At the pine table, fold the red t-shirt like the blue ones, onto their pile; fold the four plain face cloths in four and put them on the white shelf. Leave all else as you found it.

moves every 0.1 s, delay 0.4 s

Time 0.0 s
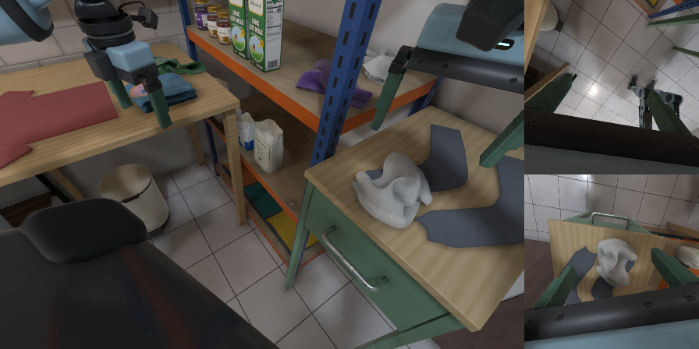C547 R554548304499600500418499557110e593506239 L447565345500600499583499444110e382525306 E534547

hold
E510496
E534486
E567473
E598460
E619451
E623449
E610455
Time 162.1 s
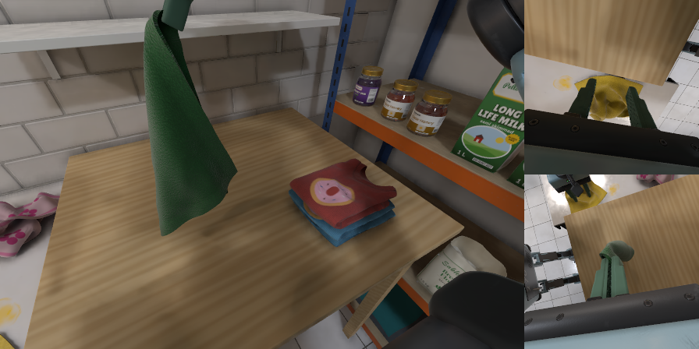C540 R479512319453586480460499592003e568506314 L424574273500600500547500412045e377524212 E474540

hold
R500500500
hold
E508498
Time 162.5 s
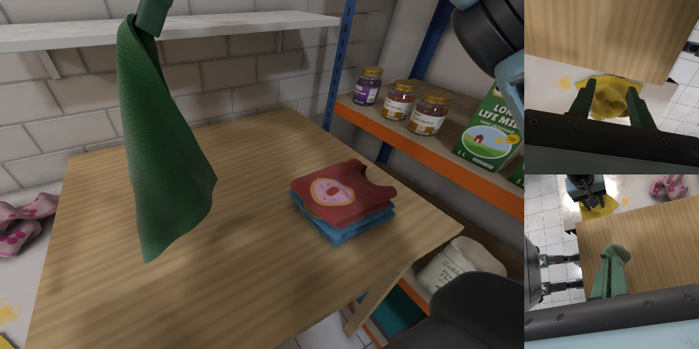C540 R476512314450582474454500589003e567508315 L424574273500600500547500412045e377524212 E474540

E529491
E554482
E567478
E557481
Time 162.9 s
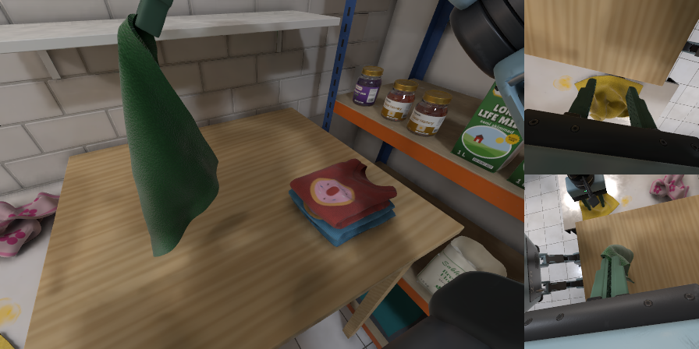C540 R476512314450583474453500588003e566508315 L424574273500600500547500412045e377524212 E474540

hold
hold
hold
hold
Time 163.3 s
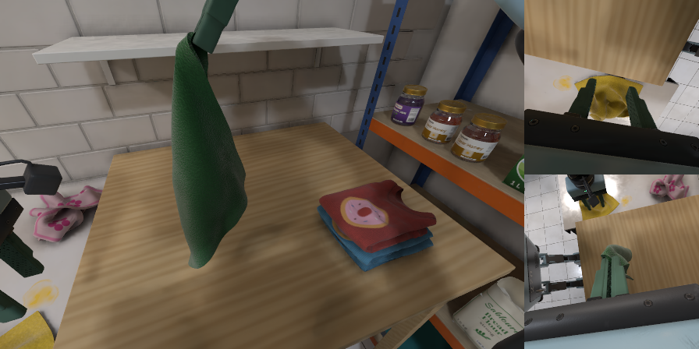C537 R491514317447583483470500595003e581509302 L433575286500600500530500405045e376525234 E484537

hold
hold
hold
hold
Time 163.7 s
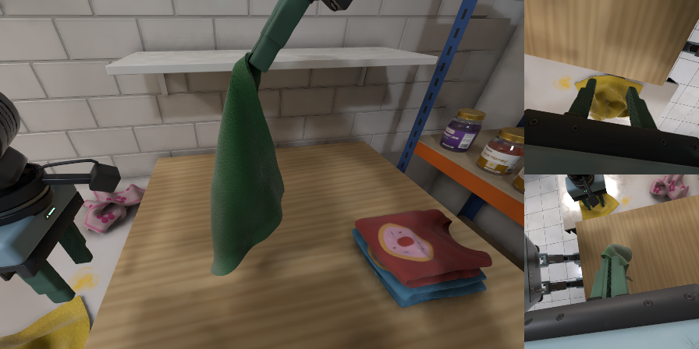C534 R502515318445583489481500598003e589510292 L441576294500600500519500402045e378526249 E491534

hold
hold
hold
hold
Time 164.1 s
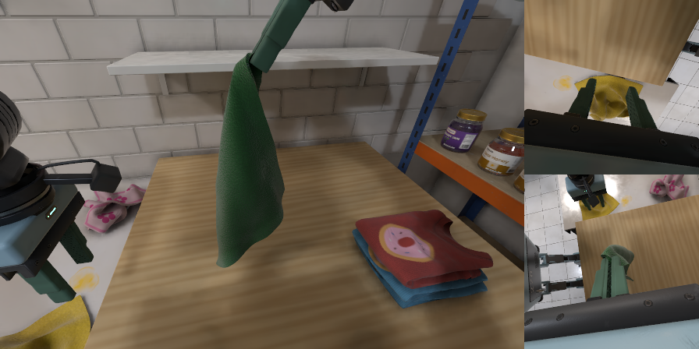C534 R502515318445583489481500598003e589510292 L441576294500600500519500402045e378526249 E491534

hold
hold
hold
hold
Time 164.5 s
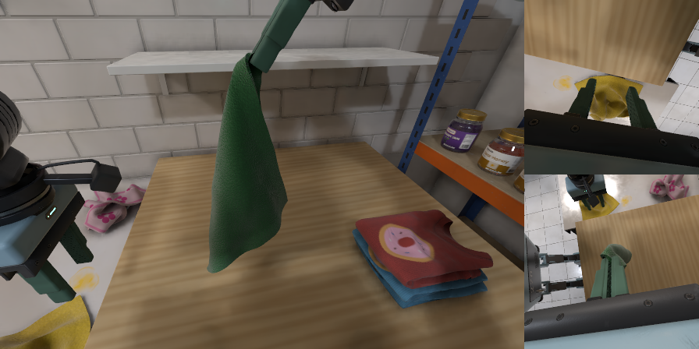C534 R502515318445583489481500598003e589510292 L441576294500600500519500402045e378526249 E491534

hold
hold
hold
hold
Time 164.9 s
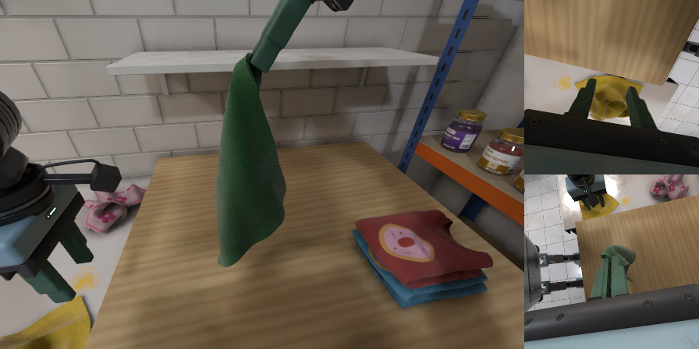C534 R502515318445583489481500598003e589510292 L441576294500600500519500402045e378526249 E491534

hold
hold
hold
hold
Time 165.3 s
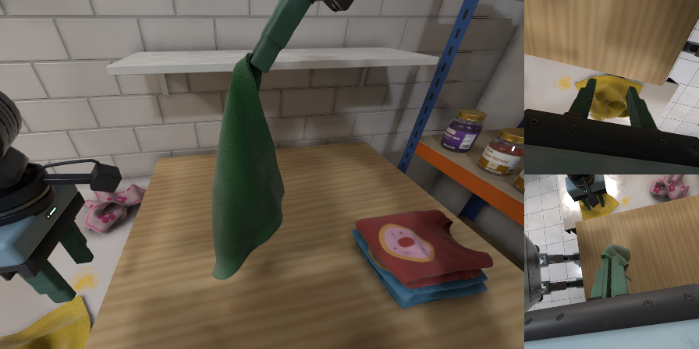C534 R502515318445583489481500598003e589510292 L441576294500600500519500402045e378526249 E491534

hold
hold
hold
hold
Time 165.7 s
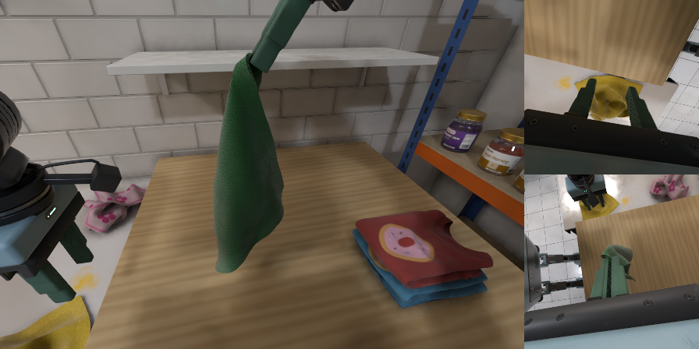C534 R502515318445583489481500598003e589510292 L441576294500600500519500402045e378526249 E491534

hold
hold
hold
hold
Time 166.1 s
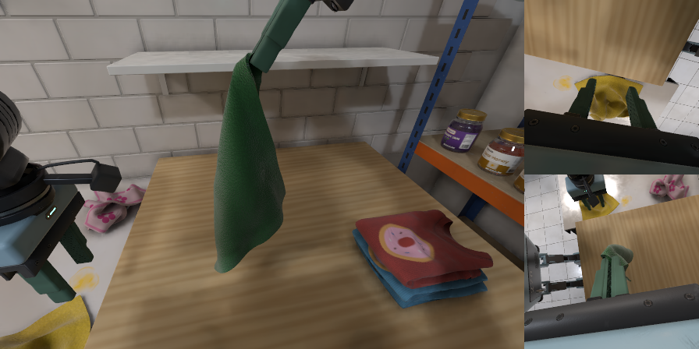C534 R502515318445583489481500598003e589510292 L441576294500600500519500402045e378526249 E491534

hold
hold
hold
hold
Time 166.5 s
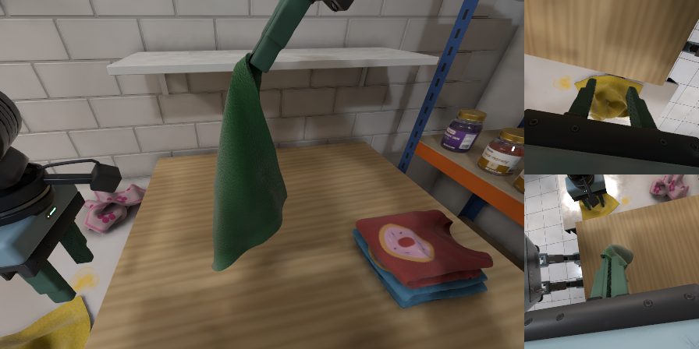C534 R502515318445583489481500598003e589510292 L441576294500600500519500402045e378526249 E491534

hold
hold
hold
hold
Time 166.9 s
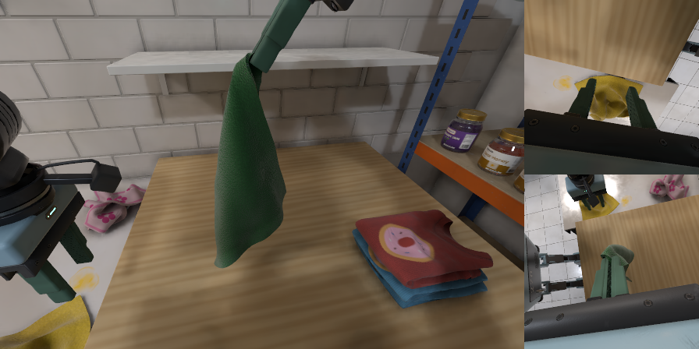C534 R502515318445583489481500598003e589510292 L441576294500600500519500402045e378526249 E491534

hold
hold
hold
hold
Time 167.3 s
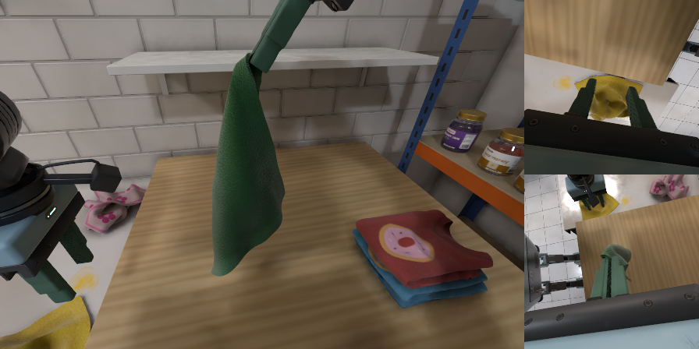C534 R502515318445583489481500598003e589510292 L441576294500600500519500402045e378526249 E491534

hold
hold
hold
hold
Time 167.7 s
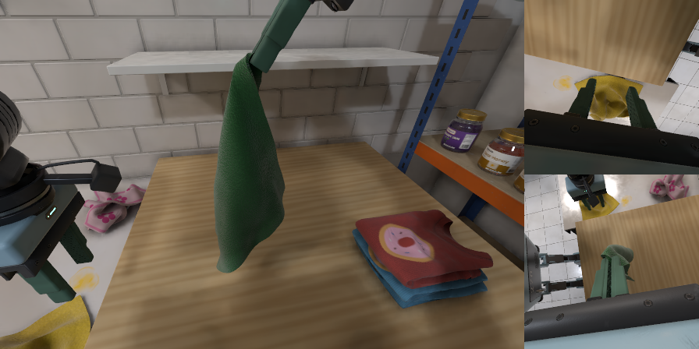C534 R502515318445583489481500598003e589510292 L441576294500600500519500402045e378526249 E491534

hold
hold
hold
hold
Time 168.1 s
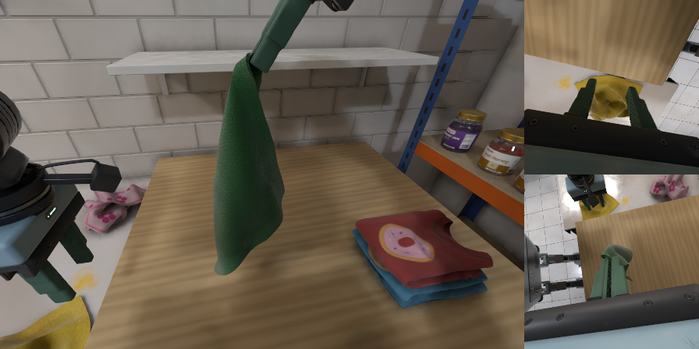C534 R502515318445583489481500598003e589510292 L441576294500600500519500402045e378526249 E491534

hold
hold
hold
R500500501499504499500 L502500500501499499500
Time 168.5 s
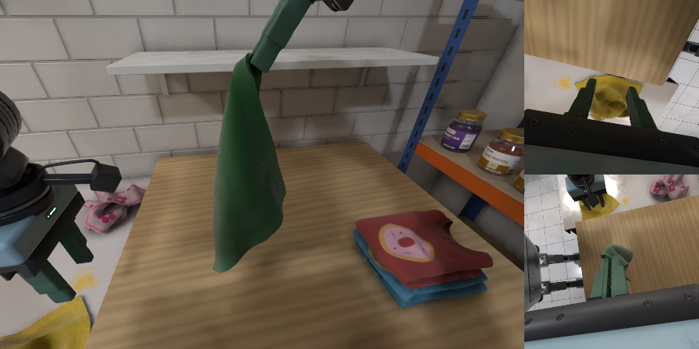C534 R502515318445583489481500598003e589510292 L441576294500600500519500402045e378526249 E491534

R499500502498509498500 L503499501502498497500
R499501501498511497500 L503499501502498496500
R499501501498511497500 L504500501502498496500
R499500502497511497500e499491494 L504500501502499496500
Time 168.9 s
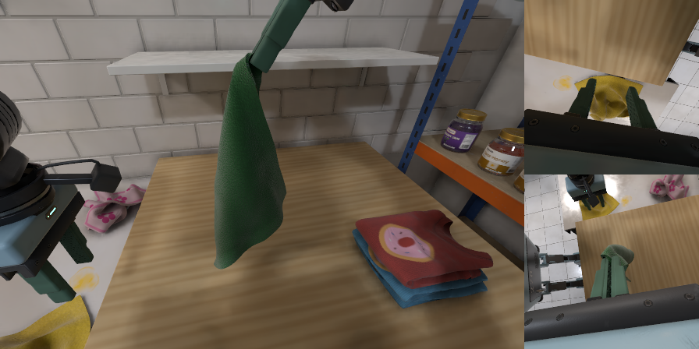C534 R502515318445583489481500598003e589510292 L441576294500600500519500402045e378526249 E491534

R499501502497512497500 L504499501501499496500
R499500501497512497500e498496498 L504499501502498495500
R500500501498512496500e496501502 L504499502502498495500
R500501502497513496500 L504500501502498496500
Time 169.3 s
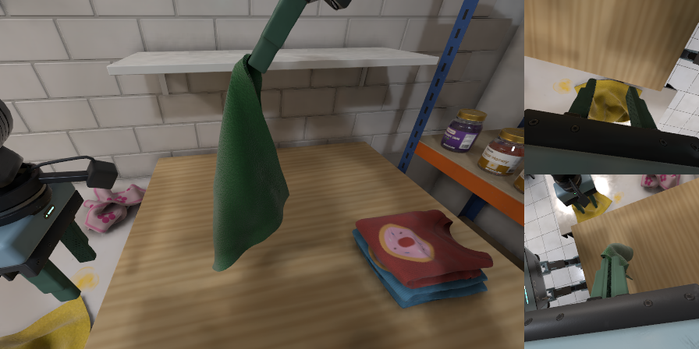C534 R502515319447585495496503600003e589508291 L442576294505600503522502402045e377527248 E491534

R499502503497513496500 L505500501502498496500
R500500503497513497500 L505499501502498495500
R500500502497514496500 L505499501502498495500
R500501502497515496500e494495498 L504499502503498495500
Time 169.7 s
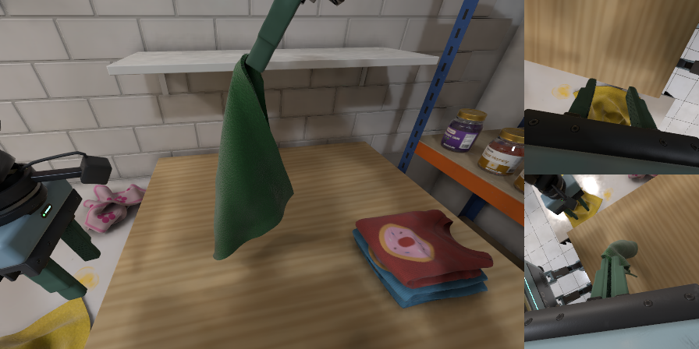C534 R502515319451587500514507599003e588506290 L444575295512599506524503403045e375528247 E491534

R500501502498515496500 L504499502503498495500
R500501502497515496500 L505499502502498494500
R500501502497515496500 L506499501502498494500
R500501502497516495500e490496499 L505499501503497494500
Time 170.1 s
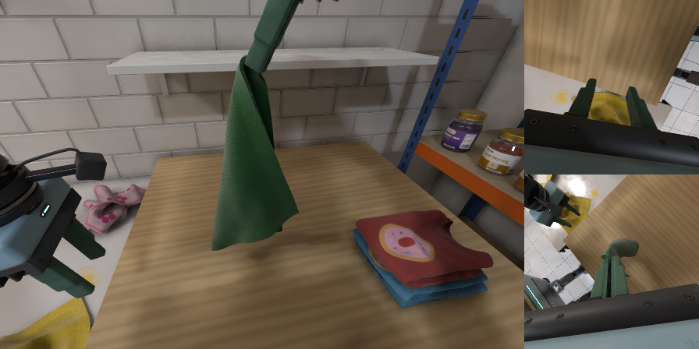C534 R501515321456590505534511593003e586503289 L446575295518598509527504404045e374529245 E491534

R501500502497516495500 L505499502503497494503
R500501502496516495500e489497500 L506499502503498494500
R501501502496517495500 L506499502503498494500
R501501502496518495500 L505498502503497494500
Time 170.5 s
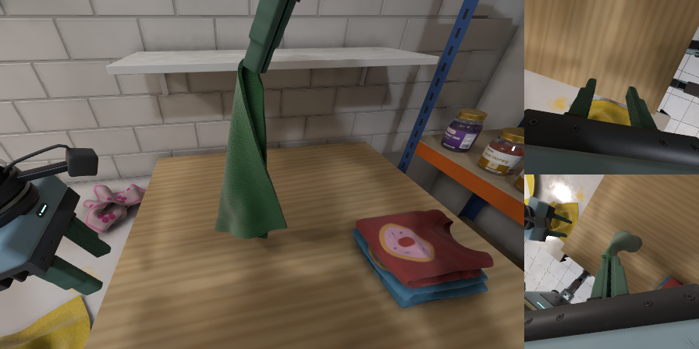C534 R501516321463592510552512584003e583501287 L448574296525596513530505405045e372531243 E491534

R501501501497518495500 L506498501503497494500
R501501501497517495500 L506498501503497494500
R501500502496518495500 L506499502503497494500
R501500502496518495500 L506499502503498493500
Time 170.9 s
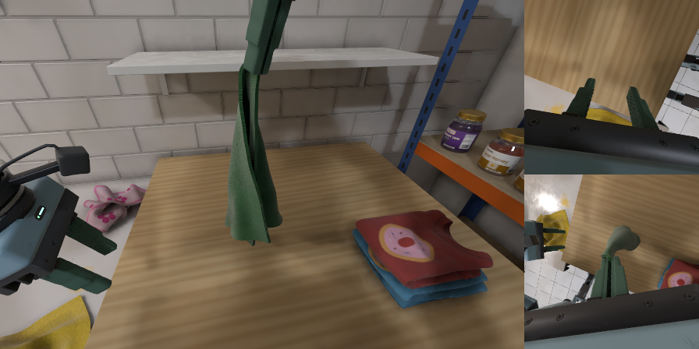C534 R502516322474596512574512566003e578499287 L451574297534592519535507407048e370533241 E491534

R501501501497517495500 L505499502503498494500
R501501501498511497500 L503499501502498496500
hold
R500500500
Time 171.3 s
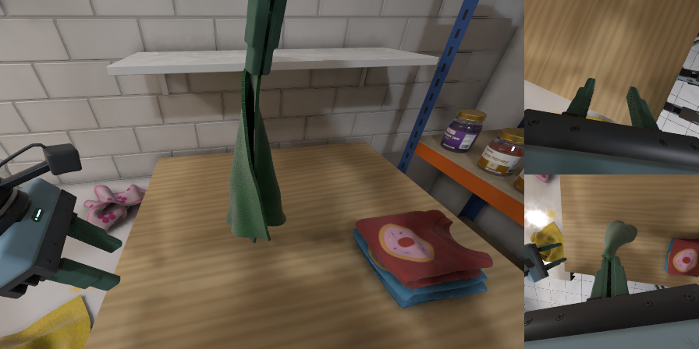C534 R502517323485598512590508543003e573496286 L453573297541588525540507409048e369535239 E491534

hold
hold
R500500501499508501500 L502499501501499497500
R500500502498516501500 L505498502502498495500
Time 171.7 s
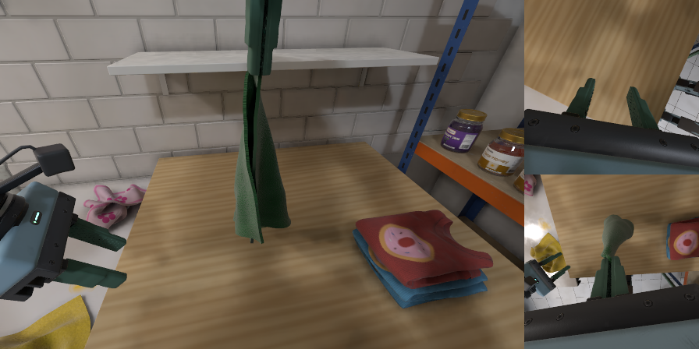C534 R503517323491599511596505528003e569495285 L455573298546584528543507410048e368537237 E491534

R500500502498519501500 L506498502503498494500e498501495
R499501502499519502500 L506498502503497493500e497500493
R500500502499519502500 L505498502503497493500e497504494
R500500502499519502500 L506498501503497494500e497504495
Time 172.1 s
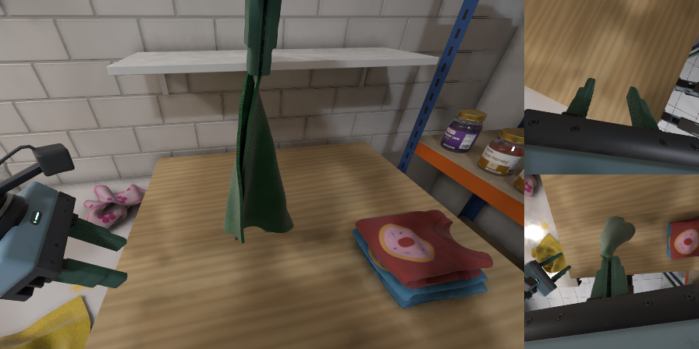C534 R502517323491599511597506524003e569495285 L455573298547583529543507410048e368537237 E491534

R500501502498518502500 L506499501503497494500
R500501502498518502500 L505498502503498494500
R500500502499518502500 L505498502503498494500
R500500502499517502500 L505498502503498494500
